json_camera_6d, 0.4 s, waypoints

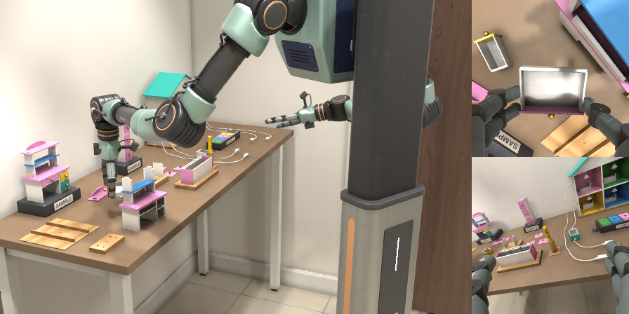R 135 -122 1983, -94 18 31, 31 -2 95, 126, tips 0 -75 146, 12 74 147, -12 74 147. L -358 84 1637, -3 93 36, 26 35 -90, 69, tips 0 45 146, 12 -41 147, -12 -42 146. Base. Camera 682, -1 -95 -31
{"right": {"position": [0.135, -0.122, 1.983], "rotation": [-0.177, -0.984, 0.037, 0.307, -0.020, 0.952], "gripper": 0.126, "thumb": [0.000, -0.075, 0.146], "index": [0.012, 0.074, 0.147], "middle": [-0.012, 0.074, 0.147]}, "left": {"position": [-0.358, 0.084, 1.637], "rotation": [0.965, -0.068, 0.253, 0.260, 0.350, -0.900], "gripper": 0.069, "thumb": [0.000, 0.045, 0.146], "index": [0.012, -0.041, 0.147], "middle": [-0.012, -0.042, 0.146]}, "base": [0.000, 0.000, 0.000]}

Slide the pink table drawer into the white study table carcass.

{"right": {"position": [0.135, -0.122, 1.983], "rotation": [-0.176, -0.984, 0.035, 0.307, -0.021, 0.952], "gripper": 0.126, "thumb": [0.000, -0.075, 0.146], "index": [0.012, 0.074, 0.147], "middle": [-0.012, 0.074, 0.147]}, "left": {"position": [-0.340, 0.004, 1.602], "rotation": [0.752, -0.218, 0.622, 0.655, 0.349, -0.670], "gripper": 0.054, "thumb": [0.000, 0.031, 0.144], "index": [0.012, -0.030, 0.146], "middle": [-0.012, -0.032, 0.146]}, "base": [0.000, 0.000, 0.000]}
